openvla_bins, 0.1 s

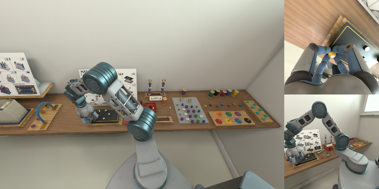R -360 171 806, 3 69 72, 99 9 -13, 19, tips 0 -17 155, 18 0 156, 0 21 157, -19 0 156. Base. Head -43 45. Camera 742, 0 -71 -71

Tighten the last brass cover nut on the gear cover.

128 128 128 128 128 128 7 128 121 133 139 128 138 128 140 139 116 128 138 128 128 128 128 128
